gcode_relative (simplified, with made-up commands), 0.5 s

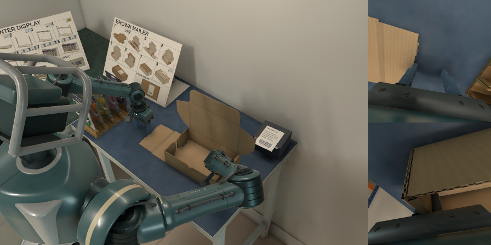R 564 -196 23, 49 -1 -87, 0 100 -1, 9. L 552 243 13, 1 -3 -100, -1 100 -3, 59. Base. Camera -162 -605 1158, 53 45 -72, 62 -79 -4

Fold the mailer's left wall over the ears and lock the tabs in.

T1 G91 G1 X0.0 Y0.0 Z0.0 A0.0 B0.0 C0.0 S6.3
T2 G91 G1 X-0.9 Y-19.5 Z28.0 A-17.3 B0.1 C0.0 S59.7
